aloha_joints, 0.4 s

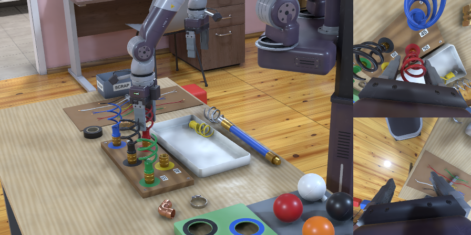R joints -31 24 33 85 0 38 31, 412 27 179, 0 0 -100, 0 100 0, 94. L joints 49 29 50 64 0 37 139, 345 513 105, 0 0 -100, 12 -99 0, 61. Torso joints 768. Camera -512 1854 803, 45 -80 -40, -88 -47 -4
[0.849, 0.512, 0.870, 1.115, -0.002, 0.647, 2.418, 0.65, -0.548, 0.422, 0.568, 1.486, -0.001, 0.665, 0.548, 1.00, 0.768]

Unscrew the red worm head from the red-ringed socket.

[0.850, 0.520, 0.856, 1.124, 0.006, 0.645, 1.476, 0.65, -0.547, 0.424, 0.568, 1.484, -0.001, 0.666, 0.547, 1.00, 0.768]
